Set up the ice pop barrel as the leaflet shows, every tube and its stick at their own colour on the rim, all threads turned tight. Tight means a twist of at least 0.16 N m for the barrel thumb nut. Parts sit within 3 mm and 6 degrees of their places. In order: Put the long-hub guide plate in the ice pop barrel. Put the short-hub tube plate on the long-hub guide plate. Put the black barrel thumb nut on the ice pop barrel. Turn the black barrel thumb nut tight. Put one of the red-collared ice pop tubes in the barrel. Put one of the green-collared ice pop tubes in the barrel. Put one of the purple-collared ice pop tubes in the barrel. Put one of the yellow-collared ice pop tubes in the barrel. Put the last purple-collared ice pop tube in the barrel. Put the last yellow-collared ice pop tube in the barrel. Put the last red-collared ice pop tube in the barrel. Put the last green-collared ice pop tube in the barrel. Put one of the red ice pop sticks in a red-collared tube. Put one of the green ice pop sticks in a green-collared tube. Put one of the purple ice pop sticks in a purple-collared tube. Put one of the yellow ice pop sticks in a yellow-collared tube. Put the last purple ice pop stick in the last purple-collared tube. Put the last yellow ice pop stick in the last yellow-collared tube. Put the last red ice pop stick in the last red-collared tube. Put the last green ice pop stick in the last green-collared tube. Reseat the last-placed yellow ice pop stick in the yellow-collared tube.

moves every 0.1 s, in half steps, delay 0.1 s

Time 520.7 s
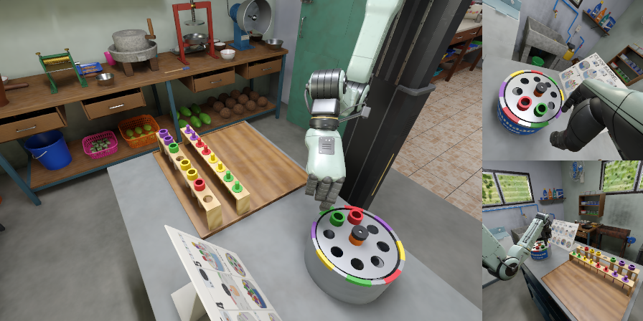C541 R547614354501600500486501401031t520522649i519591650m508552589r487548579e592593446

R412500559502516502500
R412502559500516500500
R412500559500516500500
R410502559502514502500
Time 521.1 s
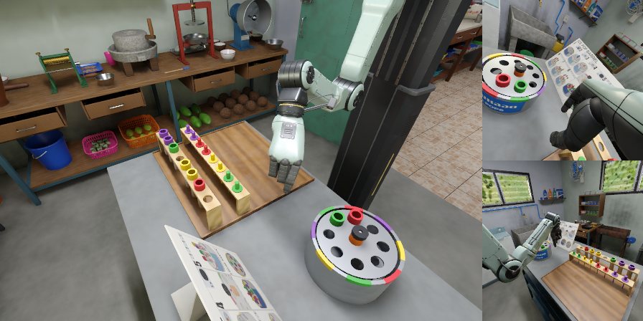C541 R527614368501600500474500403031t520522649i519591650m508552589r487548579e588593449

R412502559502514502500
R412500559500516502500
R412502559500516502500
R412502559502516502500
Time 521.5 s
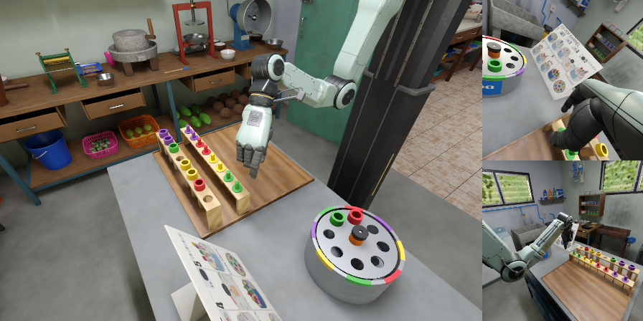C541 R508614381501600500463500407031t520522649i519591650m508552589r487548579e582592451

R412500559502516502500
R412500557500514502500
R414500557500514502500
R414500559500516500500
